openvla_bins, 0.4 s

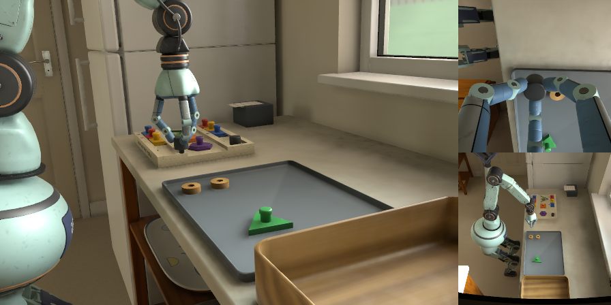R -108 -35 975, 4 97 25, 99 -1 -12, 24, tips 0 -19 145, 17 10 145, -17 11 145. Base. Camera 321, -5 -96 -26

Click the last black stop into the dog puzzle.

104 110 199 128 128 128 56 128 129 126 127 127 126 129 127 126 128 128 128
